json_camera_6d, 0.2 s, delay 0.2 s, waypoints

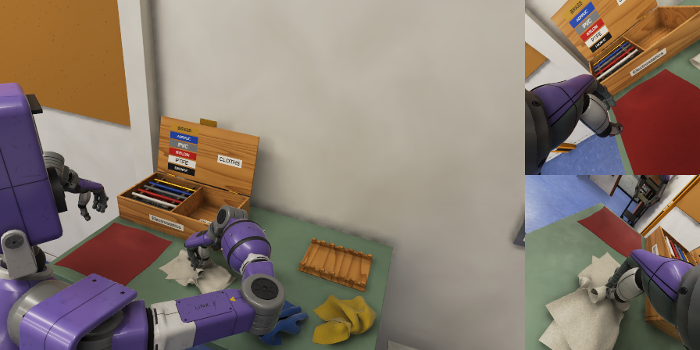R -197 276 1110, -6 89 45, -92 -23 33, 0, tips 15 38 125, 21 51 126, 3 51 127, -13 47 122. L -524 117 1140, -7 89 45, -39 40 -83, 37, tips 15 -21 124, 21 -73 125, 4 -73 125, -13 -74 122. Base. Camera 787, 6 -89 -46
{"right": {"position": [-0.197, 0.276, 1.110], "rotation": [-0.396, 0.394, -0.829, -0.916, -0.232, 0.327], "gripper": 0.000, "thumb": [0.015, 0.038, 0.125], "index": [0.021, 0.051, 0.126], "middle": [0.003, 0.051, 0.127], "ring": [-0.013, 0.047, 0.122]}, "left": {"position": [-0.524, 0.117, 1.140], "rotation": [0.918, 0.232, -0.323, -0.392, 0.395, -0.831], "gripper": 0.037, "thumb": [0.015, -0.021, 0.124], "index": [0.021, -0.073, 0.125], "middle": [0.004, -0.073, 0.125], "ring": [-0.013, -0.074, 0.122]}, "base": [0.000, 0.000, 0.000]}

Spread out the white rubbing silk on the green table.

{"right": {"position": [-0.197, 0.278, 1.111], "rotation": [-0.397, 0.399, -0.827, -0.916, -0.223, 0.333], "gripper": 0.001, "thumb": [0.016, 0.033, 0.124], "index": [0.021, 0.061, 0.127], "middle": [0.003, 0.062, 0.127], "ring": [-0.014, 0.062, 0.124]}, "left": {"position": [-0.524, 0.117, 1.140], "rotation": [0.918, 0.232, -0.323, -0.392, 0.395, -0.831], "gripper": 0.038, "thumb": [0.015, -0.020, 0.124], "index": [0.021, -0.073, 0.125], "middle": [0.004, -0.073, 0.125], "ring": [-0.013, -0.074, 0.122]}, "base": [0.000, 0.000, 0.000]}
